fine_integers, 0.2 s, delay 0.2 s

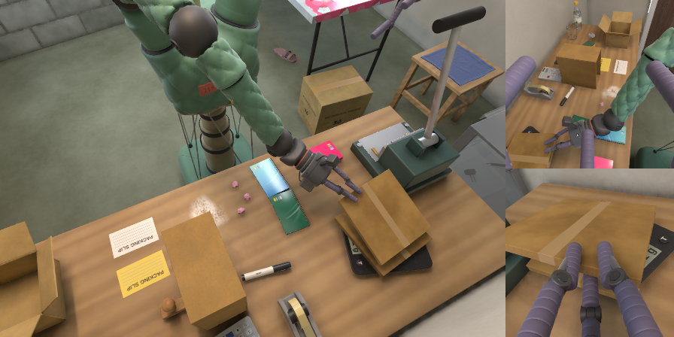R 720 167 111, 82 51 -26, 57 -72 38, 18. L 550 198 517, 26 -93 -25, -84 -35 42, 102. Camera 934 -231 819, -48 23 -85, 43 91 0
72033,16730,11147,-21418,-11233,-18571,1830,54983,19776,51693,17614,-7980,9698,10200

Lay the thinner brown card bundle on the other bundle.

71929,16728,7878,-22352,-11079,-16947,5098,54982,19771,51698,17619,-7990,9700,10198
